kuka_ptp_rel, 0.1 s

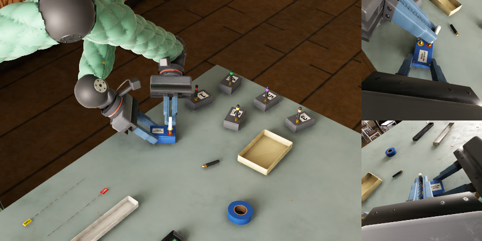R joints 119 7 -137 92 -82 107 -24, 800 -134 865, 0 -88 -48, -100 0 0, 7. L joints 105 13 -113 112 44 -79 111, 754 -134 819, 77 -1 -64, -1 -100 0, 44. Torso joints 483. Camera 749 -1383 1879, 5 77 -63, 100 -2 5

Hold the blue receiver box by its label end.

R: PTP_REL {A1 -0.06, A2 -0.02, A3 -0.01, A4 -0.02, A5 -0.01, A6 -0.02, A7 0.04}
R: GRIP(0.0)
L: PTP_REL {A1 0.00, A2 0.07, A3 -0.01, A4 0.07, A5 -0.03, A6 0.00, A7 0.00}
L: GRIP(34.3)
